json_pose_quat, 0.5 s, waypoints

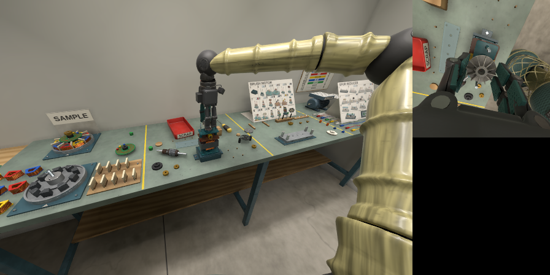R 680 -183 200, 0 0 -100, -100 -6 0, 53. Base. Head -15 33. Camera 136 -24 478, 81 -22 -54, -27 -96 0
{"arm": {"position": [0.680, -0.183, 0.200], "rotation": [0.001, 0.729, -0.685, 0.001], "gripper": 0.053}, "base": [0.000, 0.000, 0.000], "head": [-0.270, 0.575]}

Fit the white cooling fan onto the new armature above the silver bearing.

{"arm": {"position": [0.679, -0.182, 0.189], "gripper": 0.047}, "head": [-0.272, 0.575]}
